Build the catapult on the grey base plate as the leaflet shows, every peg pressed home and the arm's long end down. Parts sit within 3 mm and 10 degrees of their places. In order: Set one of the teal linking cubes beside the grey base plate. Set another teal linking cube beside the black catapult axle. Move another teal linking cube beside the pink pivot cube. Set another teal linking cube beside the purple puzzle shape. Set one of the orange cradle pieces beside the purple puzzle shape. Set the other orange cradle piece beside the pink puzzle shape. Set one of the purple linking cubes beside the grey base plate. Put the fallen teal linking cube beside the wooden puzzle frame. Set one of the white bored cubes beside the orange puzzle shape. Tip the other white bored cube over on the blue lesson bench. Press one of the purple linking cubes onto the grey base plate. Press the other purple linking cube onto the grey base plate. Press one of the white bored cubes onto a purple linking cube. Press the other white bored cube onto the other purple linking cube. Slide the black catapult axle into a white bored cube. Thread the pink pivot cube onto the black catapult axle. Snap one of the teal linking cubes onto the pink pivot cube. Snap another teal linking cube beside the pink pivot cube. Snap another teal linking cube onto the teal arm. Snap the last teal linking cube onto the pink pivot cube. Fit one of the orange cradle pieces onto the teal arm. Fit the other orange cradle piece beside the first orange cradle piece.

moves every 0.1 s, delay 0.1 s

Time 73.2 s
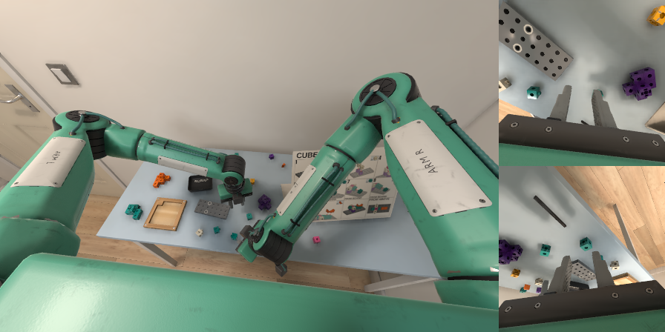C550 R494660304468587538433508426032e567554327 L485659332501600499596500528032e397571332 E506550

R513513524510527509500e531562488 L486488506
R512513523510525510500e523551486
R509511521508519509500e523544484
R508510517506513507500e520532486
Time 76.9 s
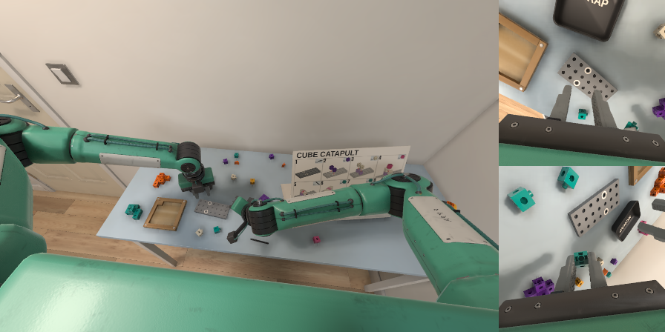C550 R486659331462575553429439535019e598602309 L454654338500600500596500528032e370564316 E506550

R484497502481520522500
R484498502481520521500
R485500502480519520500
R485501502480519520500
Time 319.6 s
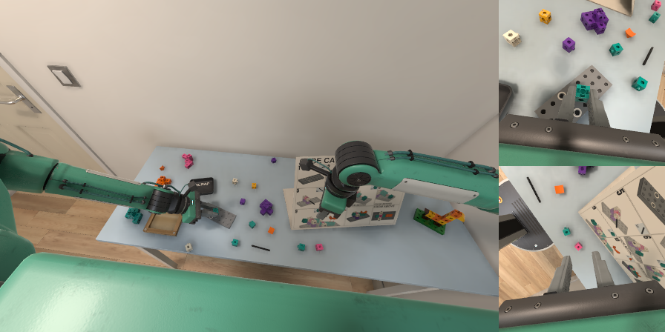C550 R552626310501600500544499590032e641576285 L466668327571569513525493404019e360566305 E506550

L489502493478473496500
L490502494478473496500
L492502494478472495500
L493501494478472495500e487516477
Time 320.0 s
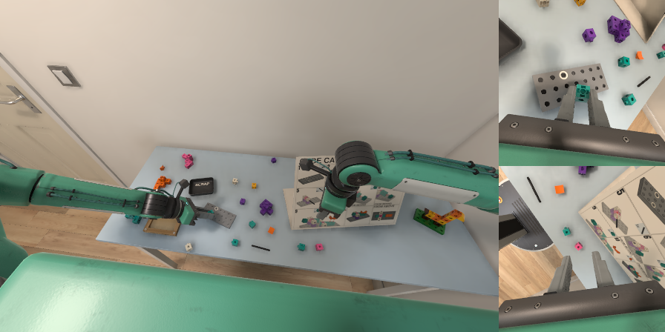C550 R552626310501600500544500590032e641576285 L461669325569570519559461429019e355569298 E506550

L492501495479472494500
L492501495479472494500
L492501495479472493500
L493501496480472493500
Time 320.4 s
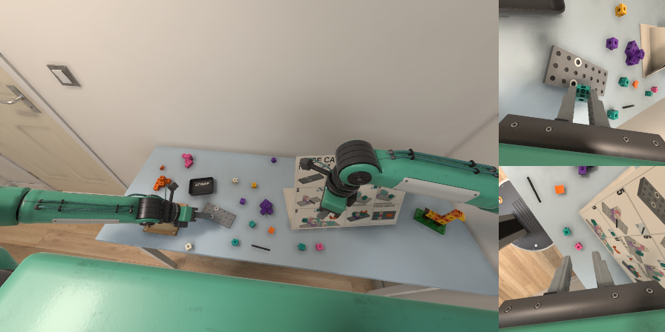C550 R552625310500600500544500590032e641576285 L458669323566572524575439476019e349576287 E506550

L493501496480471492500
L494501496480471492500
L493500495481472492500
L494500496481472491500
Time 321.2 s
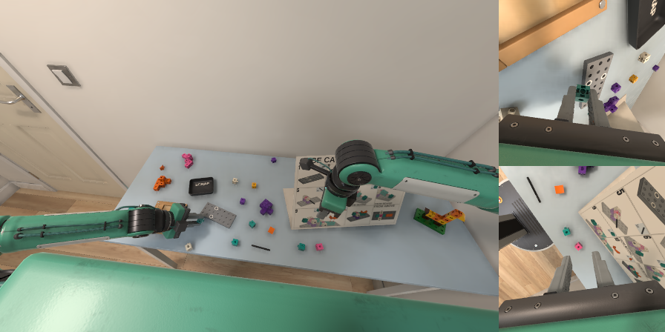C550 R552625310500600500544500590032e641576285 L452670321559573534540437566019e344583271 E506550

L493501496483471488500
L493500495484472488500
L493500495485474489500
L494500495485476489500
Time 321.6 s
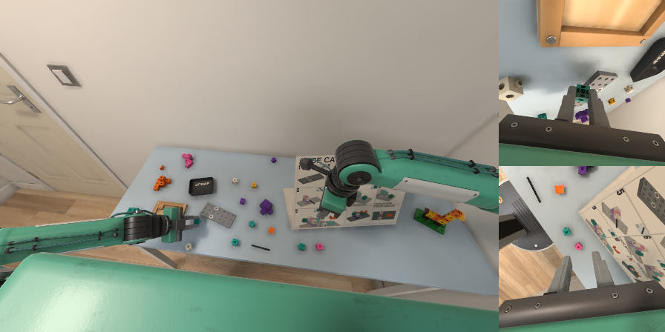C550 R552625310501600500544500590032e641576285 L448670319556573540491458590019e343585264 E506550

L494501496487478489500
L494501496488479490500
L493501495489480491500
L493500495490481491500
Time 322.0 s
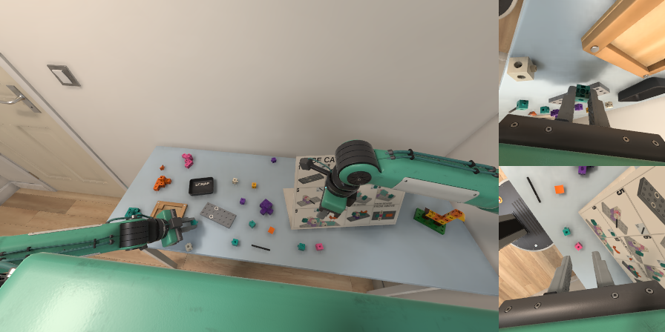C550 R552625310501600500544500590032e641576285 L446671318554573543460477589019e342586260 E506550

L493500495491483491500
L494502495492485492500
L496508496495491495500
L498513498498496498500
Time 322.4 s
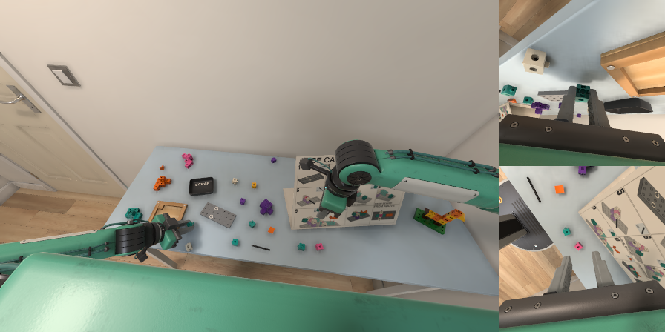C550 R552625310501600500544499590032e641576285 L442672316551573546435498576019e341586255 E506550

L499510499
hold
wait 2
L501500499
L501502499
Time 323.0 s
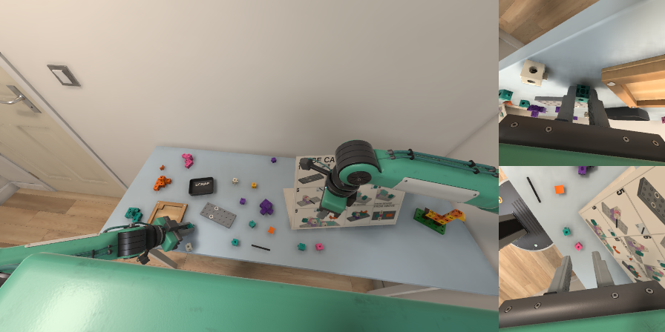C550 R552625310501600500544499590032e641576285 L442676316551573546434499575019e342588254 E506550

L500503499
L500499499
hold
hold
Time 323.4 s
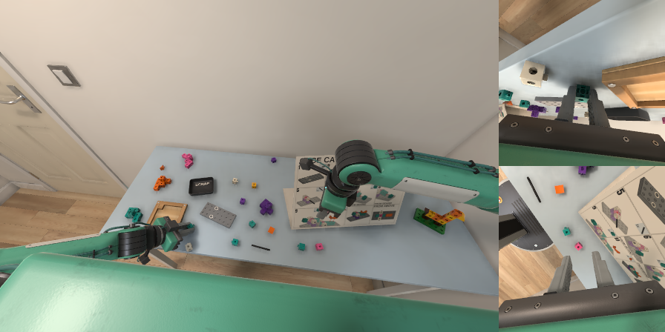C550 R552625310501600500544499590032e641576285 L442676316551572546434499575019e342589254 E506550

hold
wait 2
L500499499500500500513
hold
hold
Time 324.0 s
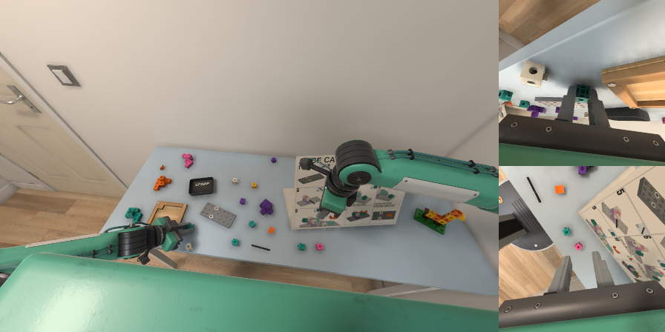C550 R552625310501600500544499590032e641576285 L442676316551573546434499575022e342589254 E506550

hold
L500498499
L496490495
L491480490
L491469483500502500500
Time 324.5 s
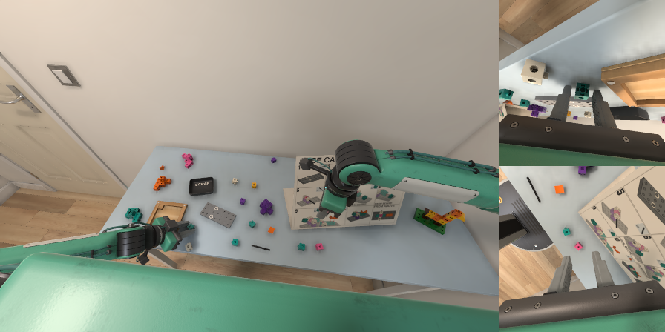C550 R552625310501600500544500590032e641576285 L441674315551573546433499575032e342587254 E506550

L494462478500506499500
L496477467500511499500
L496500458501515498500
L497516464501512498500
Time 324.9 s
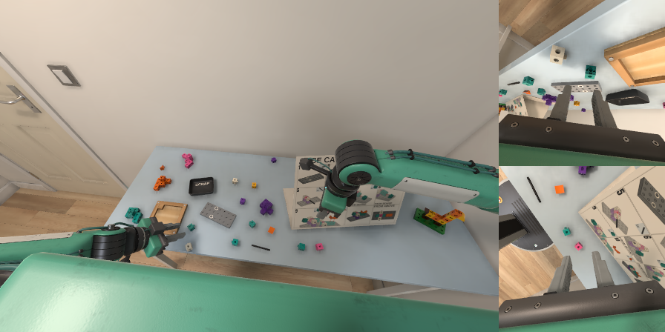C550 R552625310501600500544499590032e641576285 L438662305555572541440500580032e338567254 E506550

L498522479500507499500
L499516491
hold
hold
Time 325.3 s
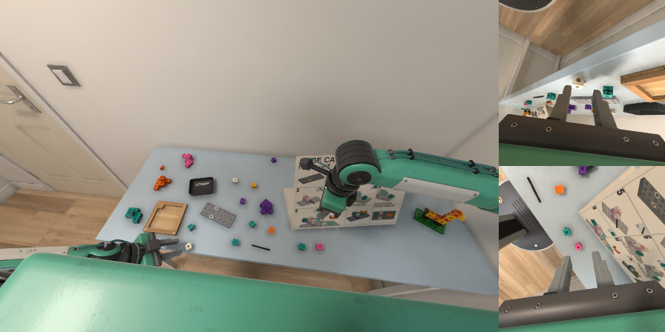C550 R552625310501600500544499590032e641576285 L437669295562571535451500587032e338568253 E506550

hold
L502499500494495500500
L504498501488489501500
L505497501482482502500
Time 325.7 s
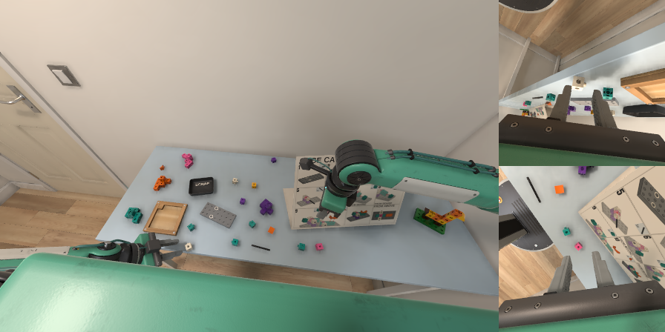C550 R552625310501600500544499590032e641576285 L437670295560572534448503585032e338569253 E506550

L505498499478477503500
L505499498477475504500
L505498498478474504500
L504498498480474505500
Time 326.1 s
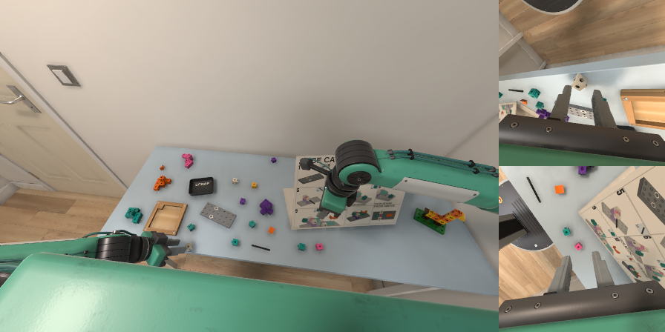C550 R552625310501600500544499590032e641576285 L439669296549582528427521565032e339574255 E506550

L503498499483475505500
L503498500485475506500
L502498500487476506500
L503498499488477506500e511528509
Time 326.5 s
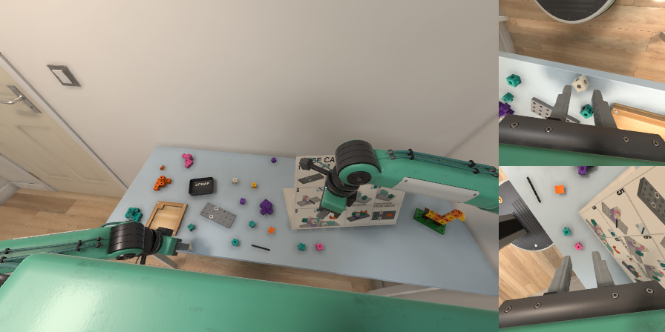C550 R552625310501600500544499590032e641576285 L441668296531593518406528520032e342585256 E506550

L503498500489477507500
L503498500491478507500
L502498500492479507500
L502497500493480507500
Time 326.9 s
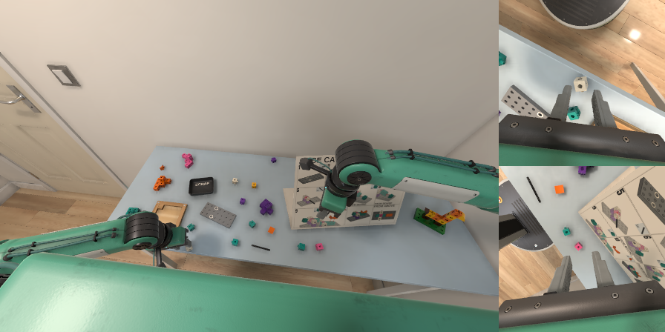C550 R552625310501600500544500590032e641576285 L442668296517598510403519482032e347598260 E506550

L503497500494482506500
L504497500495484506500
L504497500497487505500
L503498500498493503500
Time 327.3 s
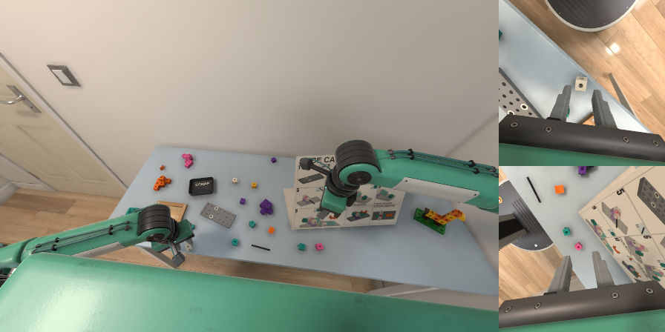C550 R552625310501600500544499590032e641576285 L443667297506600503411506455032e353608263 E506550

hold
hold
L500500499501500500500
hold
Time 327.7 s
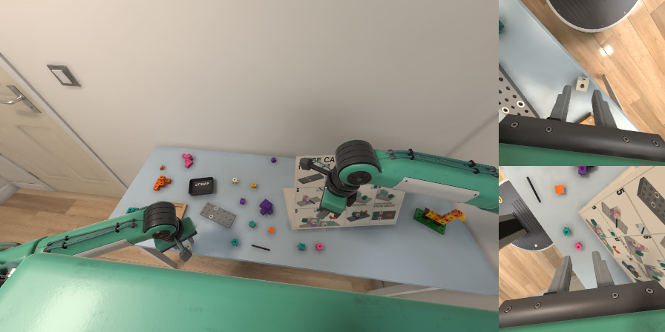C550 R552625310500600500544499590032e641576285 L444666297503600501414503449032e355611264 E506550

L500499499
L500500499
L500507499499501501500
L499514499
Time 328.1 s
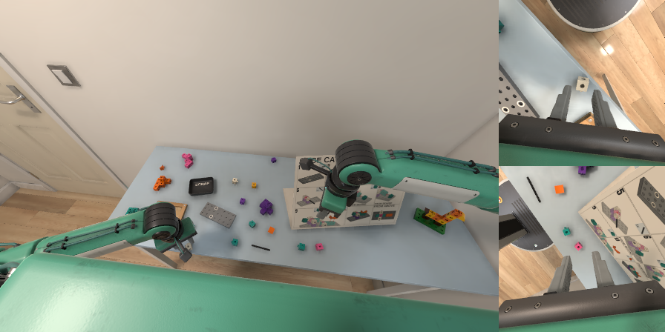C550 R552625310500600500544500590032e641576285 L444667297503600502414503449032e355611264 E506550

L499517500499501501500
L500518500499501502500
L501516500
L500512499
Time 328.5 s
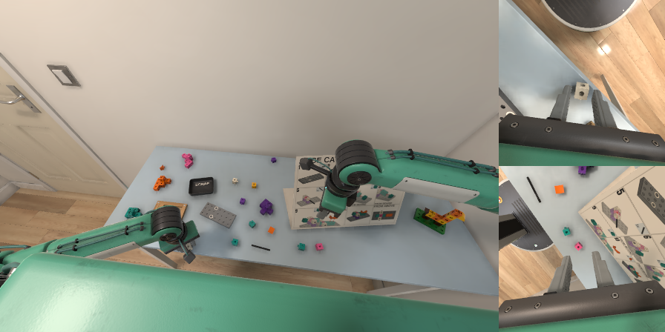C550 R552625310501600500544499590032e641576285 L444675297500600499413500450032e357614263 E506550

L499506499
hold
hold
hold
L501499499500500500468
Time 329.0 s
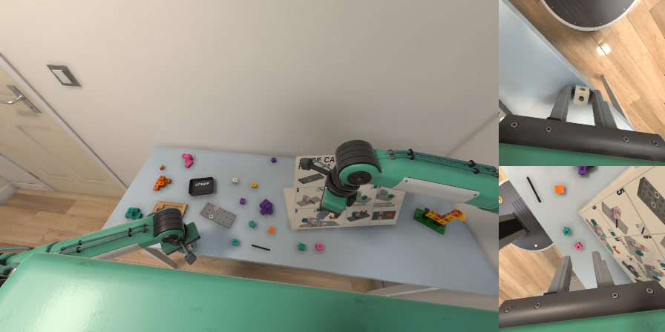C550 R552625310501600500544499590032e641576285 L443677297500600500413500450032e357615263 E506550

hold
hold
hold
L500493499
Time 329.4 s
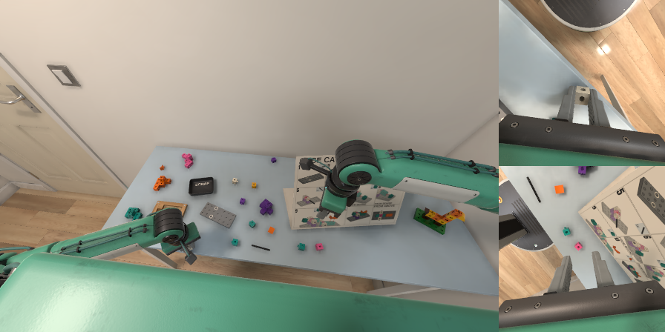C550 R552625310500600500544500590032e641576285 L444677297500600499413500450019e357615263 E506550

L500482499
L504474507500504500500e501496515
L513470521500510500500e510503527
L522473534500516500500e522511537
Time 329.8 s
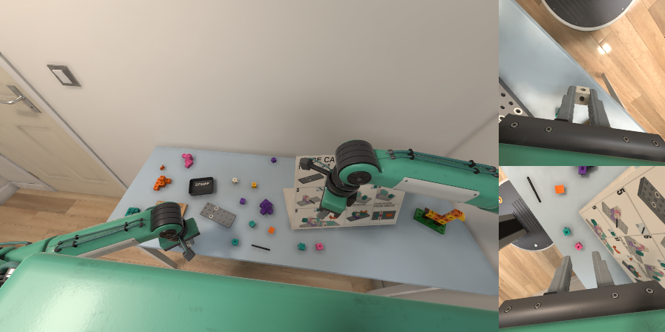C550 R552625310501600500544499590032e641576286 L445669300500600500411500454019e357614266 E506550

L528479543500521500500
L531486548501523500500
L532492551501523500500
L532498551501524500500
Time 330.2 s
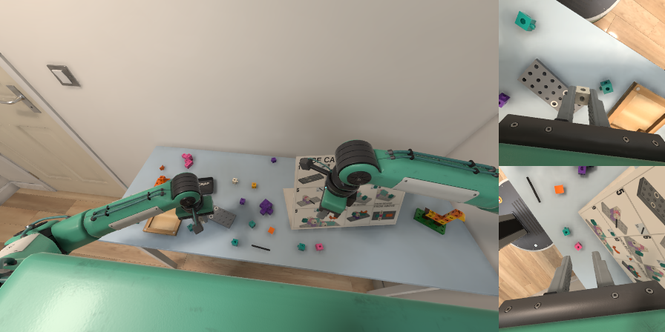C550 R552625310501600500544500590032e641576285 L457661319501600500401501484019e369619283 E506550

L531503550501524500500
L531508550501524500500
L530512549502523499500
L527517544502521499500
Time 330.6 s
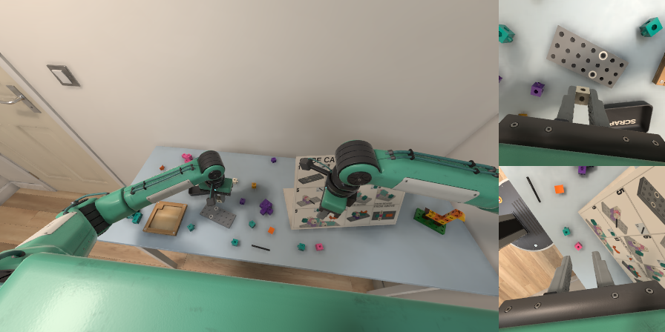C550 R552625310501600500544499590032e641576285 L469663339500600500401500517019e385621300 E506550

L522521536501517500500
L515522524501512500500
L506521511e509501504
L501517502501502500500
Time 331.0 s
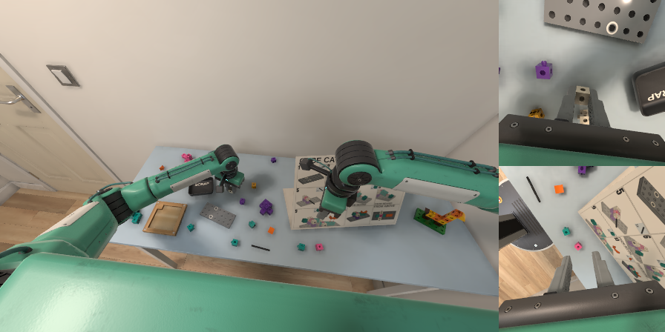C550 R552625309500600500544500590032e641575285 L480673355501600501410500543019e397620309 E506550

hold
hold
hold
L499501499
L499503499
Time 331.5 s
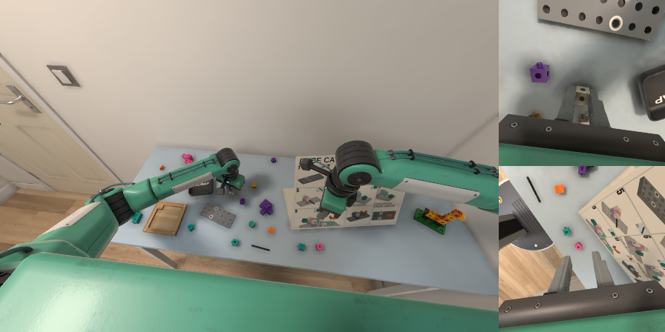C550 R552625310500600500544499590032e641576285 L480676355501600502410500543019e398621309 E506550

L499503499
L500503499
L500503499
L500499499
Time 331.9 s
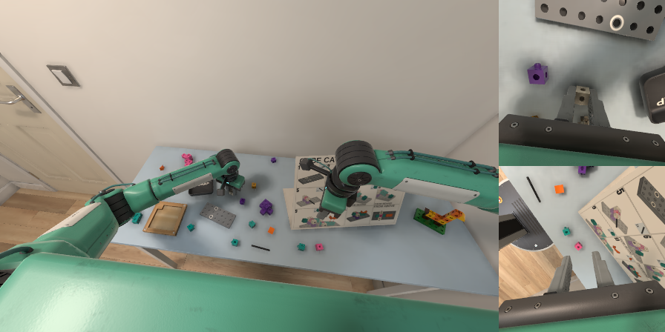C550 R552625310500600500544500590032e641576285 L480678355501600502410500543019e398621308 E506550

hold
hold
hold
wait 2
L499499499500500500513
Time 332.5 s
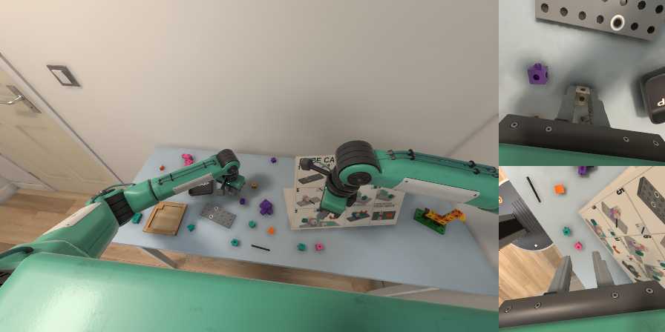C550 R552625310500600500544500590032e641576285 L480678355501600502410500543019e398621308 E506550

hold
hold
hold
hold
L500492499
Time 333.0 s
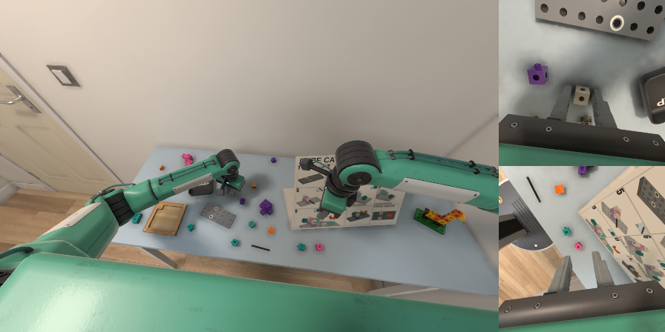C550 R552625310500600500544500590032e641576285 L480678355501600502410500543032e398621308 E506550

L500480498
L499468497505500497500
L497461496512500494500
L496467494520500491500
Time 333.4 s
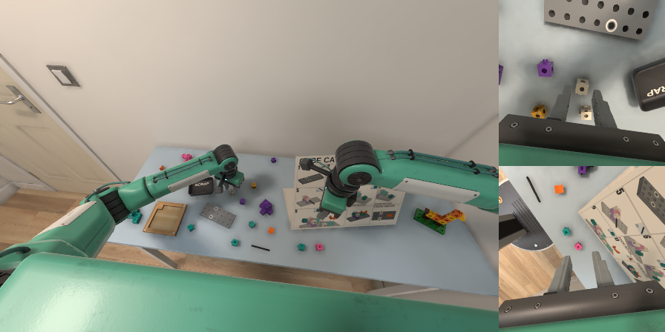C550 R552625309500600500544500590032e641576285 L479668355504600507410500543032e396619309 E506550

L495480491527500487500
L495496490531500485500
L495510490531500485500
L497519491526500488500
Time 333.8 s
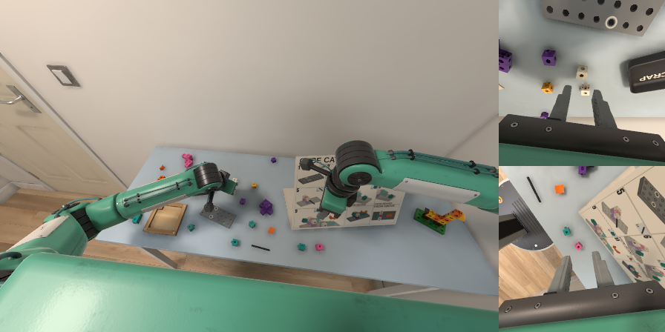C550 R552625310500600500544500590032e641576285 L478662352522586546410500543032e381620297 E506550

L498522493518501492500
L499518495510501495500
hold
hold
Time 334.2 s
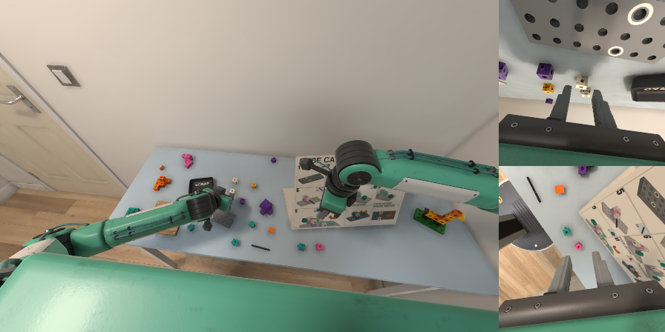C550 R552625310500600500544500590032e641576285 L477669349531571564410500543032e373625281 E506550

L500500499
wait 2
L500500500
L504506507
L507513514501499499500e511505508
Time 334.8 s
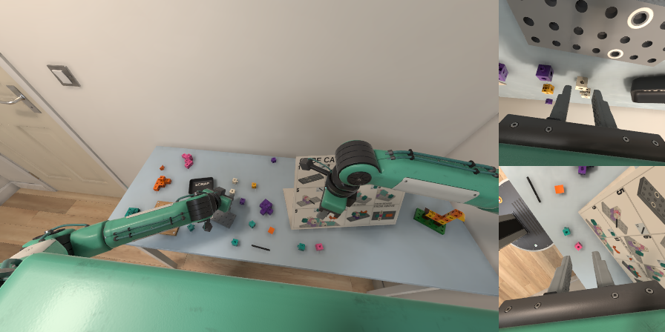C550 R552625310500600500544500590032e641576285 L477670349531571564410500543032e373625280 E506550

L508515515e512505508
L506512512e510505506
L503506506e506504503
L501501501
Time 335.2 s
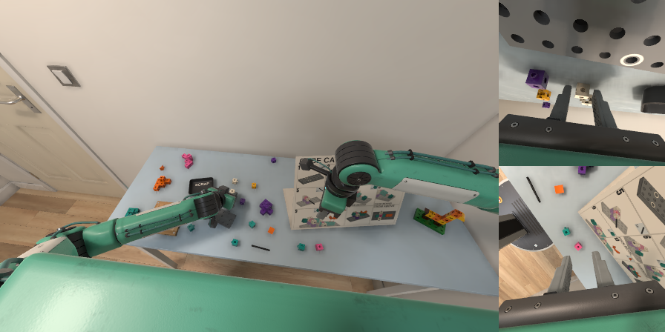C550 R552626310500600500544500590032e641576285 L480676355531570565409501542032e378628283 E506550

hold
hold
hold
L500499499500500500468
hold
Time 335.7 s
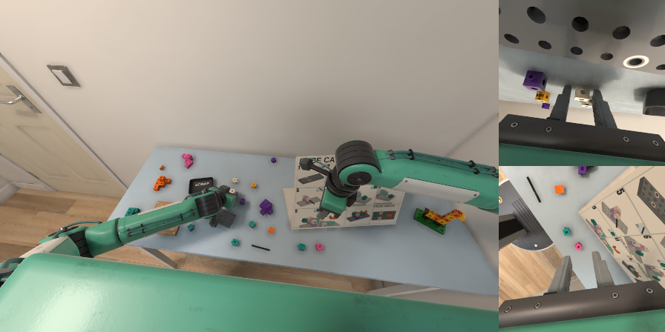C550 R552625310500600500544500590032e641576285 L480676356531570565409501542032e378628283 E506550

hold
hold
L499493499
L499482499
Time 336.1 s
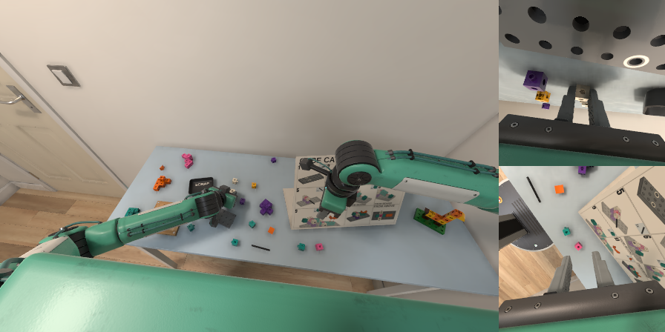C550 R552625310500600500544500590032e641576285 L480676356531570565409501542019e378628283 E506550

L499474497496497496500
L497472492488493489500
L495476488482489484500
L493481485478486481500
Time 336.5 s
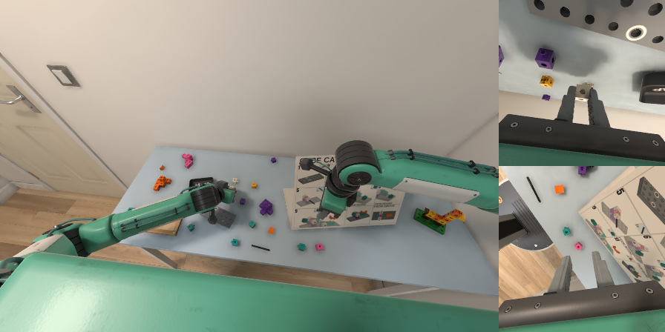C550 R552625310500600500544500590032e641576285 L479667354533573560408511537019e376625284 E506550

L493487484476484481500e489492496
L493490484475483482500e490493496
L494492484475483484500
L493495484474483485500
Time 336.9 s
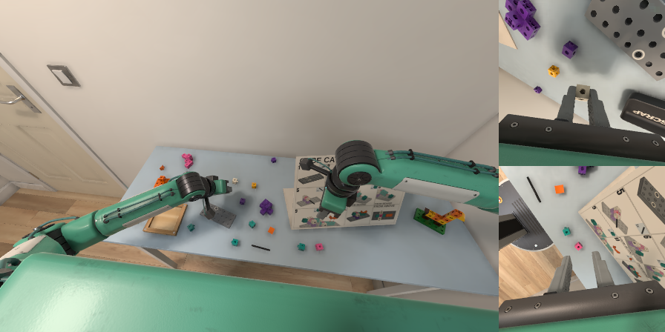C550 R552625310500600500544500590032e641576285 L476660348542580542411545505019e371622282 E506550

L493497484474483486500
L493498484473482487500
L493500484472482489500
L493502484472483490500
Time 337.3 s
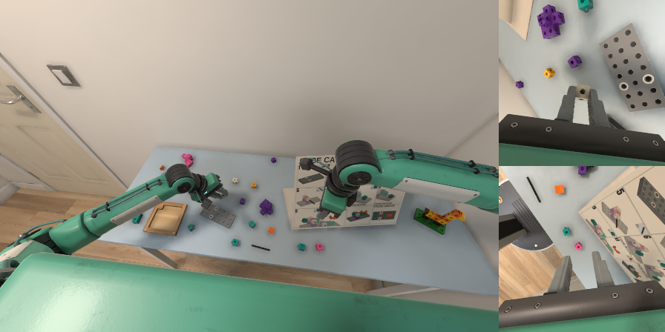C550 R552625310500600500544500590032e641576285 L473659342552583521426556461019e368621278 E506550

L493503484472483492500
L492504484471483493500
L493506485472484494500
L493508485473486496500
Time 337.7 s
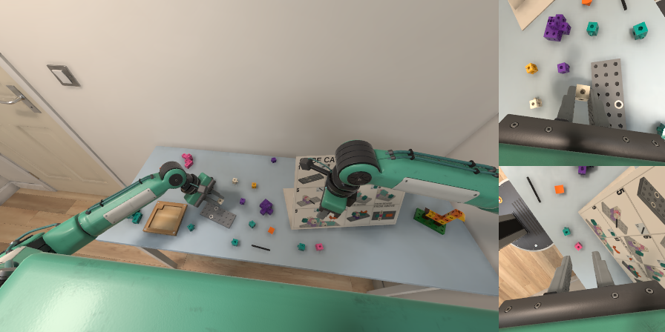C550 R552625310500600500544500590032e641576285 L470660335560580499448538423019e367621275 E506550

L495510487476488497500
L495512489479489498500
L496514492484492499500
L497517495490497499500
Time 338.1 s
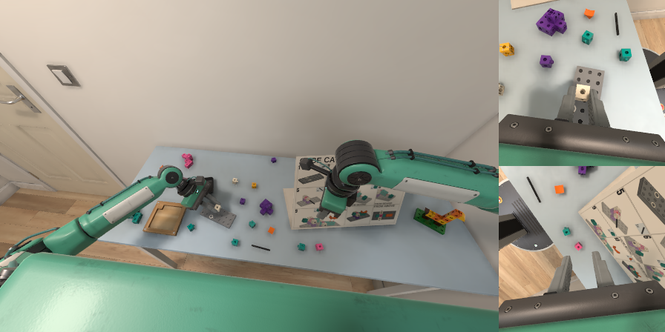C550 R552625310500600500544500590032e641576285 L467665330565574483466508406019e367623272 E506550

L499514498495499498500
L500506499498500499500
hold
hold
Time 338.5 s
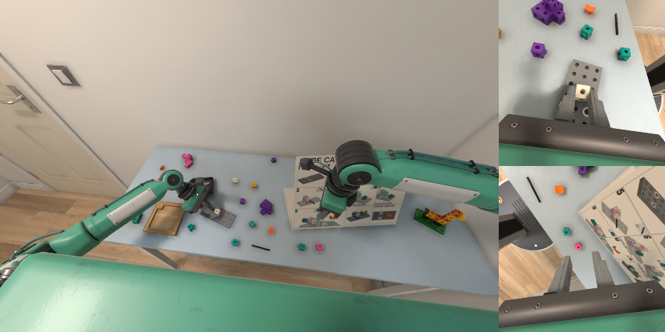C550 R552625310501600500544500590032e641576285 L467671329568570477469498405019e369625271 E506550

L500501501502499501500
L499502502
L500503500501499501500
L500503499
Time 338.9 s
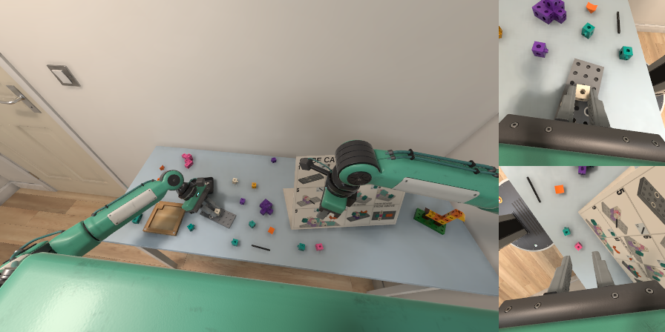C550 R552625310500600500544499590032e641576285 L466671329567571478470499405019e369625271 E506550

L500502499
hold
hold
hold
